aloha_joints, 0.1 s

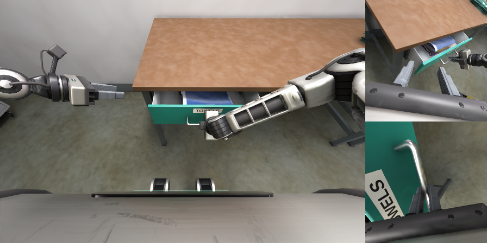R joints 82 28 -129 116 -155 68 27, 404 -113 680, 54 0 -84, -84 0 -54, 12. L joints 72 89 -87 126 -72 27 -19, 410 222 885, 49 -66 -57, -69 -69 20, 53. Torso joints 319. Base. Head 0 58. Camera 108 0 1178, 53 0 -85, 0 -100 0
[1.260, 1.547, -1.518, 2.204, -1.250, 0.471, -0.338, 0.49, 1.424, 0.489, -2.245, 2.032, -2.700, 1.182, 0.465, 0.11, 0.319, 0.000, 0.000, 0.000, -0.001, 1.011]

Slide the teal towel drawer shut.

[1.259, 1.545, -1.520, 2.200, -1.248, 0.470, -0.341, 0.49, 1.439, 0.481, -2.233, 1.956, -2.691, 1.126, 0.435, 0.00, 0.319, 0.000, 0.000, 0.000, -0.002, 1.010]
